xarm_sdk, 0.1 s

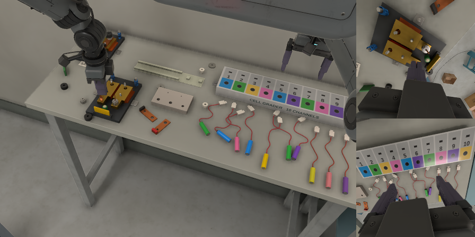R 367 -154 185, 0 0 -100, 0 -100 0, 94. L 182 413 72, 0 0 -100, -94 -34 0, 1. Base. Camera -435 -39 819, 61 20 -77, 33 -94 2
right.set_servo_cartesian([367.1, -153.5, 184.9, -180.0, 0.0, 0.0])
right.set_gripper_position(850)
left.set_servo_cartesian([182.1, 412.6, 72.1, 179.9, 0.3, -70.3])
left.set_gripper_position(11)
base.move(0.0, 0.0, 0.0)

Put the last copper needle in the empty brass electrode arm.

right.set_servo_cartesian([366.7, -153.8, 185.1, -180.0, 0.0, 0.0])
left.set_servo_cartesian([182.1, 412.6, 67.1, 180.1, 0.4, -70.4])
left.set_gripper_position(3)
base.move(0.0, 0.2, 0.0)
